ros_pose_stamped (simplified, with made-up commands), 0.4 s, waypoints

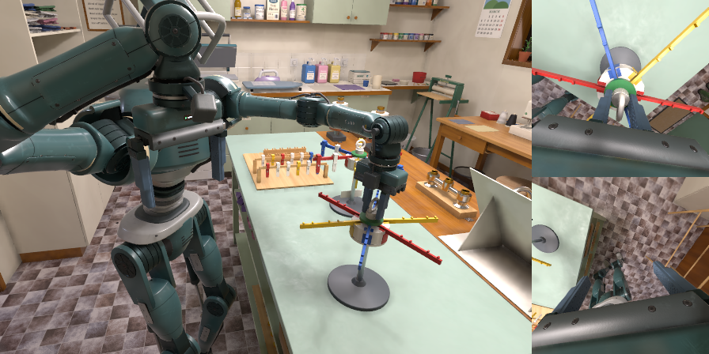R 331 -344 1290, -1 0 -100, -35 -94 0, 110. L 588 47 1093, 0 0 -100, 88 -48 0, 29. Base. Camera 602 -693 1511, -34 83 -44, 92 39 3
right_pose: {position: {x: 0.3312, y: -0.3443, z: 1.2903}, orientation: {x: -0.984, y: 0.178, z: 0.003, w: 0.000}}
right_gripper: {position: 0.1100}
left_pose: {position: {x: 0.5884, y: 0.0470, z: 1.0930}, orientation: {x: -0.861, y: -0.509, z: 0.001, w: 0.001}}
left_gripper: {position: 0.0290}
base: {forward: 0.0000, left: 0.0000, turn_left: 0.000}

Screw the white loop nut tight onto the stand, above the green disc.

right_pose: {position: {x: 0.3310, y: -0.3443, z: 1.2912}, orientation: {x: -0.984, y: 0.178, z: 0.003, w: 0.000}}
left_pose: {position: {x: 0.5875, y: 0.0462, z: 1.0935}, orientation: {x: -0.996, y: -0.085, z: 0.001, w: 0.000}}
left_gripper: {position: 0.0180}
base: {forward: -0.0003, left: 0.0003, turn_left: 0.000}
